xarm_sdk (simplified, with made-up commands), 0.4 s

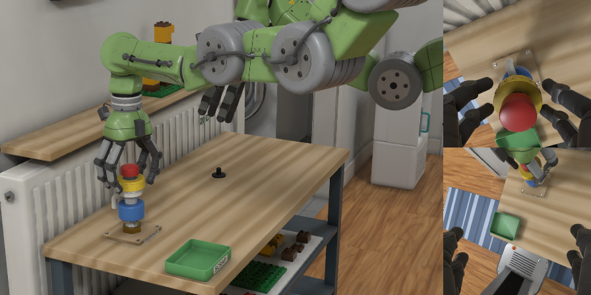R 446 -58 262, 18 38 -91, 37 -88 -30, 126, tips 18 -74 147, 18 74 147, -18 74 147, -18 -74 147. L 605 16 118, 1 0 -100, -32 -95 0, 59, tips 18 38 146, 18 -37 146, -18 -38 146, -18 37 147. Base. Camera -230 1133 654, 46 -83 -32, -87 -49 0
right.set_servo_cartesian([445.7, -58.4, 262.4, -161.9, -17.7, 17.4])
right.set_gripper_position(850)
right.move_thumb(18.4, -73.8, 146.7)
right.move_index(18.4, 73.6, 146.7)
right.move_middle(-18.4, 73.6, 146.7)
right.move_ring(-18.4, -73.6, 146.7)
left.set_servo_cartesian([604.9, 15.9, 118.2, -179.9, -0.3, -18.5])
left.set_gripper_position(397)
left.move_thumb(18.5, 37.6, 146.5)
left.move_index(18.4, -37.4, 146.5)
left.move_middle(-18.4, -38.0, 146.4)
left.move_ring(-18.4, 37.5, 146.6)
base.move(0.0, 0.0, 0.0)

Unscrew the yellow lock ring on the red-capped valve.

right.set_servo_cartesian([445.5, -58.3, 262.5, -162.0, -17.6, 17.4])
left.set_servo_cartesian([603.8, 16.1, 119.0, -180.0, -0.4, -17.9])
left.set_gripper_position(257)
left.move_thumb(18.4, 25.1, 146.5)
left.move_index(18.4, -25.0, 146.5)
left.move_middle(-18.4, -25.6, 146.4)
left.move_ring(-18.4, 25.1, 146.6)
